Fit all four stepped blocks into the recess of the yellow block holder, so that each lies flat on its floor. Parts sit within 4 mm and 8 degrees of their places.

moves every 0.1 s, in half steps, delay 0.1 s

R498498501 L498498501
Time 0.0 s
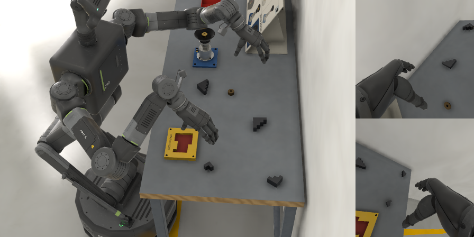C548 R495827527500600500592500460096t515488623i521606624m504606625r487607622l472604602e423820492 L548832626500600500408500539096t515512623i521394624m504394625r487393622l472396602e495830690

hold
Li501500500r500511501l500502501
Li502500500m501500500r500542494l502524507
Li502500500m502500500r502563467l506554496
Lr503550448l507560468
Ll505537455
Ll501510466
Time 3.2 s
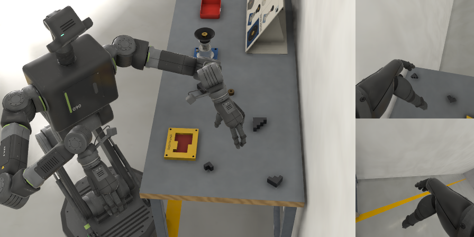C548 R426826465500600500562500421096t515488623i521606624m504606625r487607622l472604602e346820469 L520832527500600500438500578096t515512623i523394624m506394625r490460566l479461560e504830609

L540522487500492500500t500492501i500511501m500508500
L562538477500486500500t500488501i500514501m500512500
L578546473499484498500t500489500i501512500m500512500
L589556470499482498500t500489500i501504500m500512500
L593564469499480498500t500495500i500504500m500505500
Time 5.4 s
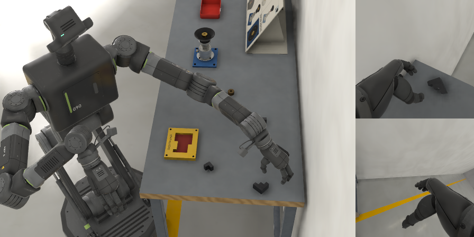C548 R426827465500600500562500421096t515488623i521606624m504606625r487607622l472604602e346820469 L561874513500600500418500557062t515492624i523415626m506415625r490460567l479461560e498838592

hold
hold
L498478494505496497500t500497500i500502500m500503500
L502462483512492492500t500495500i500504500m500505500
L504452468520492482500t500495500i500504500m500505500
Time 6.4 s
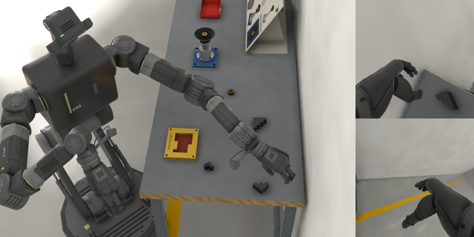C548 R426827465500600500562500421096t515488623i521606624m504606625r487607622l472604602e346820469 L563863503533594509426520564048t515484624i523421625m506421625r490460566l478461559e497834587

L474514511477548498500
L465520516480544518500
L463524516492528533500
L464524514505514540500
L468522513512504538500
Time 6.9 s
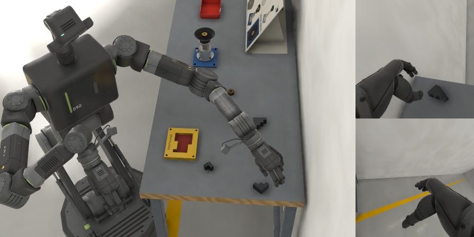C548 R426826465500600500562500421096t515488623i521606624m504606625r487607622l472604602e346820469 L556868505523597490444522580049t515485624i523421626m506421625r490460566l478461559e500839601

L473518509513498532500
L481514507513496524500
L485514506509496518500
L491510505505498511500
L497504503
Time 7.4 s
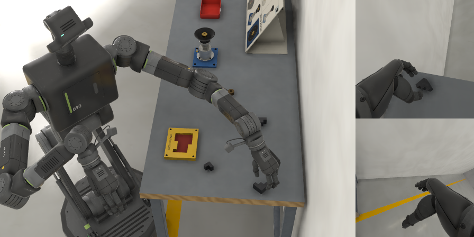C548 R426827465500600500562500421096t515488623i521606624m504606625r487607622l472604602e346820469 L550874507501600499440501580049t515485624i523421626m506421625r490460566l478461559e500837596

hold
hold
L496510501502500499500t500497500i500503500m500503500
L496520499t500495500i500505500m500505500
L496526499502502499500i500505500m500505500
L498524501t500496500i500506500m500505500
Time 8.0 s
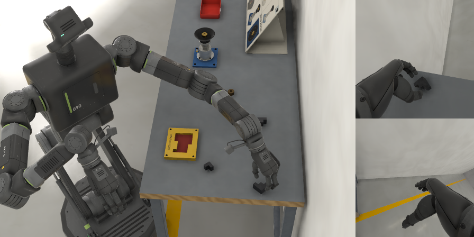C548 R426826465500600500562500421096t515488623i521606624m504606625r487607622l472604602e346820469 L550876507500600500440500580044t515483624i523424626m506424625r490460566l478461559e499838595

L499520502t500496500i500506500m500505500
L499514502i500506500m500505500
Lt500496500i500506500m500505500
Lt500496500i500503500m500505500
Lt500496500i500500499m500505500
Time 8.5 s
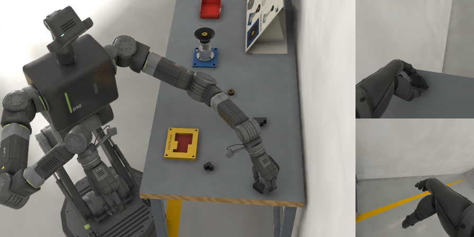C548 R426826465500600500562500421096t515488623i521606624m504606625r487607622l472604602e346820469 L550881507500600500441500581029t515477624i523433626m506433625r490460566l478461559e498840595

Lt500496500m500505500
Lt500496500m500501500
Lt500496499i500503500m500503499
Lt501487497i499507499m500507497r500499498l501500498
L498498501t501479493i499511497m500512495r500500497
Lt502477493i499511497m500512495r500500497l501500497
Lt502477492i499512497m499513495r500500497
Lr500500497l500500498
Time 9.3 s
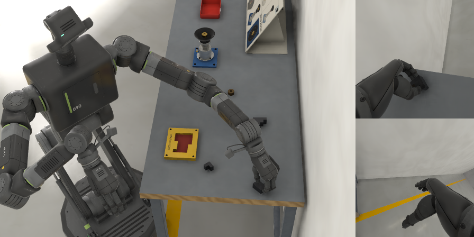C548 R426826465500600500562500421096t515488623i521606624m504606625r487607622l472604602e346820469 L550881507500600501441499581022t516472624i524434625m507436625r490460563l479461556e498840595

Lr500500497l500500498
Lr500500497l500499498
L497484503
L495460503r500499498l500499498
L484434509500506500500
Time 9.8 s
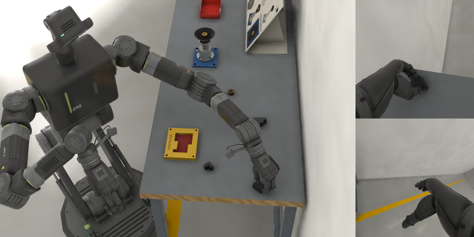C548 R426827465500600500562500421096t515488623i521606624m504606625r487607622l472604602e346820469 L549881507500600501441499581022t516472624i524435625m506436625r491460559l479460554e498840595

L462414519500518500500e519474532
L435416536502528499500r499499498l500499499
L419424553502534501500
L407436562503536503500
L403448570503532503500r500498499
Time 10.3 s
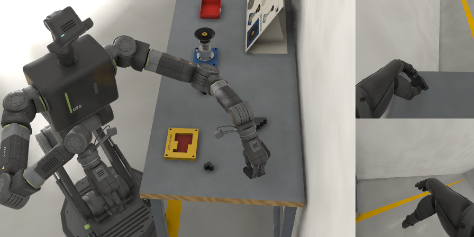C548 R426826465500600500562500421096t515488623i521606624m504606625r487607622l472604602e346820469 L537862515500600501458499591022t516472624i524435625m506436625r490458556l478459551e503835610

L401460577505530503500
L402472580505526503500
L403480584505522503500e500488585
L401490587505520503500e495482590
L404500588505518503500
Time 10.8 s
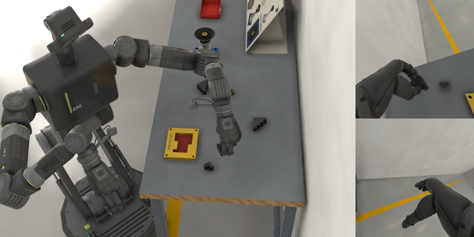C548 R426826465500600500562500421096t515488623i521606624m504606625r487607622l472604602e346820469 L512854535500600505479496598022t516472624i524435625m506436625r490457556l478459551e503833631

L403510586505520503500
L406522583505522503500
L406532581505524503500
L412540573505528503500
L420546563502530501500
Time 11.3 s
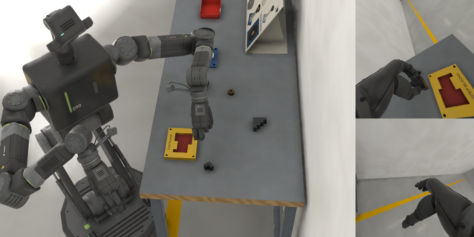C548 R426827465500600500562500421096t515488623i521606624m504606625r487607622l472604602e346820469 L492858554501600508495492600022t516472624i524435625m506436625r490457556l478459551e500828649

L433550549502528501500
L446550537502526501500
L461544525502522501500
L473538516502516501500
L484528509
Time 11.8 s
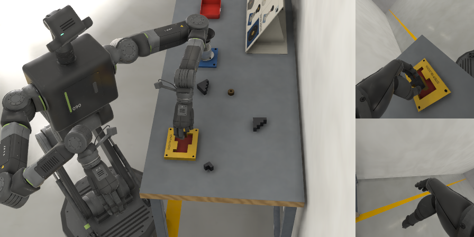C548 R426826465500600500562500421096t515488623i521606624m504606625r487607622l472604602e346820469 L476871566503600509519490598022t516472624i524435625m506436626r490457556l478459551e496821661

L493514504500504500500
hold
L498498501500500500500
hold
hold
hold
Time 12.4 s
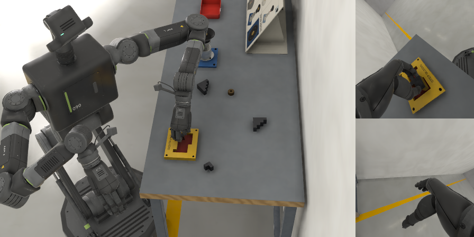C548 R426826465500600500562500421096t515488623i521606624m504606625r487607622l472604602e346820469 L475875567503599510522490597022t516472624i524435625m506436626r490457556l478459551e495821661

hold
hold
L498496499
hold
L499498498
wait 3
L497498503499500502500
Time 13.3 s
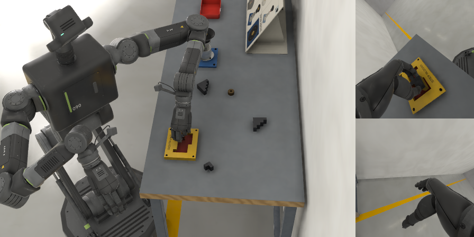C548 R426826465500600500562500421096t515488623i521606624m504606625r487607622l472604602e346820469 L475875567503599510522490597022t516472624i524435625m506436626r490457556l478459551e495822661

L500500506496500507500
L502504506496498509500
L501506504t501478493i498512496
L498504501499500502500
L497500497
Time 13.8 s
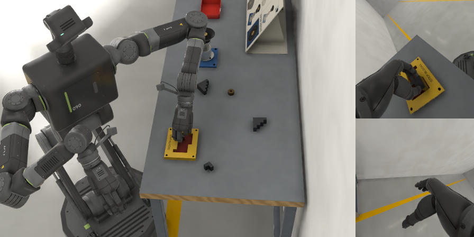C548 R426826465500600500562500421096t515488623i521606624m504606625r487607622l472604602e346820469 L475877567498600508522493597022t515472624i523435625m506437625r490457556l478459551e494819663

L497500495
hold
L498500501494500500500
L498504507486500502500
L496506509484500502500
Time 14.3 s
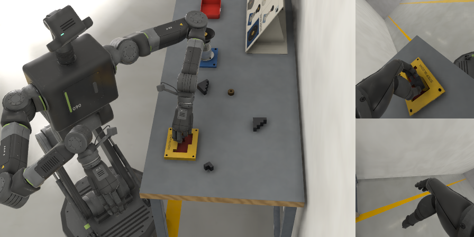C548 R426826465500600500562500421096t515488623i521606624m504606625r487607622l472604602e346820469 L475878567498600505522496597022t515473624i523435625m506437625r490457556l478459551e494819663

L496506507488500501500
L497504503
L498502501
hold
hold
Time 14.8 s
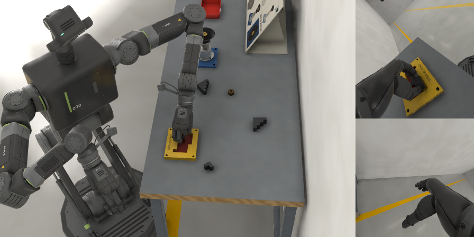C548 R426826465500600500562500421096t515488623i521606624m504606625r487607622l472604602e346820469 L475879568497600498522503597022t515473624i523435625m506437625r490457556l478459551e493812666

Lt501482495i499509497m500509496
Lt500494499i500503499m500503499
L498494501t500501500i500499500m500499500
L498490501t500501500i500499500m500499500
L498470499t500502500i500498500m500499500
L503448495500496500500t500502500i500498500m500498500
L517432477500484500500t500505500i500495500m500493500r500501501l500501501
L532428456499470498500t500509500i500489500m500488500r500501502l500501504
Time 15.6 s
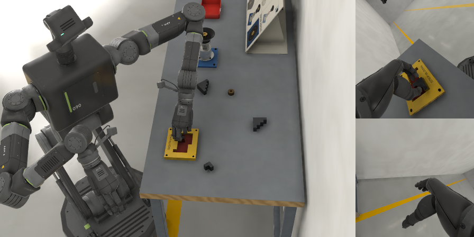C548 R426826465500600500562500421096t515488623i521606624m504606625r487607622l472604602e346820469 L475873567497600498520503598028t515476624i523432625m506434626r490457556l478459551e492811667

L548442433501456498500t500509500m500489499r500502506l500501503
L559464420501448498500t500506500r500501504l501502504
L563486412502444499500m500497500r500501507l501502503e533600398
L563500412501444498500r500501505l501501503
L557512420503448497500r500501503
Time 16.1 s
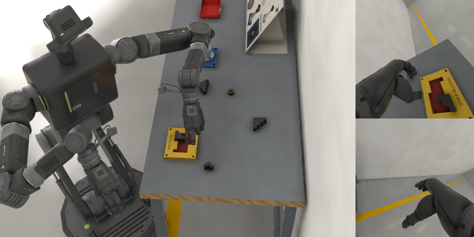C548 R426826465500600500562500421096t515488623i521606624m504606625r487607622l472604602e346820469 L487863552498600498485502599049t515485624i523421625m506421625r490459562l479461556e498829653

L551522428503454497500r500500501l500500502
L544532440501460498500r500500501
L535538451501468498500
L523538469501478498500
L512536482501488498500
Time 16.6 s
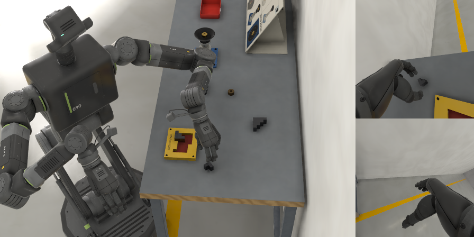C548 R426826465500600500562500421096t515488623i521606624m504606625r487607622l472604602e346820469 L501870534499600500448500585050t515486624i523421625m506421626r490460566l478462559e500843629

L506524492
L501512498499498498500
hold
hold
hold
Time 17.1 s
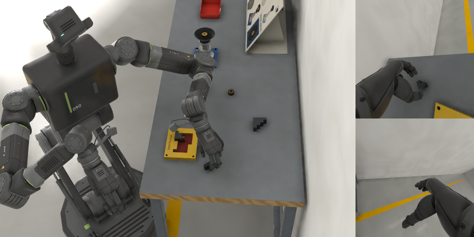C548 R426826465500600500562500421096t515488623i521606624m504606625r487607622l472604602e346820469 L502874532500600500444500583050t515486624i523421625m506421626r490460566l478462559e499845629

L496508501500502500500t500495500i500505500m500505500
L496520501
L496528501500502500500t500495500m500505500
L498526501t500496500i500504500m500505500
L498518501t500496500i500504500m500505500
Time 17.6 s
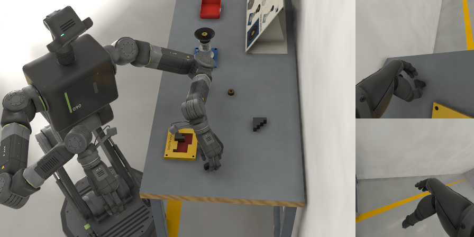C548 R426827465500600500562500421096t515488623i521606624m504606625r487607622l472604602e346820469 L502879532500600500446500584038t515480625i523427625m506427626r490460566l478462559e498847630

L499512502t500496500i500504500m500505500
L498506501t500495500i500504500m500505500
Lt500495500i500504500m500505500
Lt500495500i500504500m501500500
Lt500495500i500504500m500499500
